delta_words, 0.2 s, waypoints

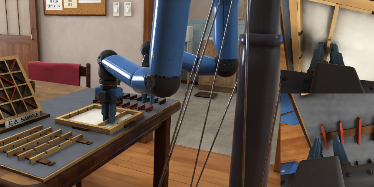R 40 347 1335, 0 100 0, -88 0 48, 26. L -113 369 1139, 0 100 0, -88 0 47, 18. Base. Camera 1120, 0 23 97, 100 -1 0

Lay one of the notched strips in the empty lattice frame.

R right 0 L right 0 tipaway 0 open 9 B500500500
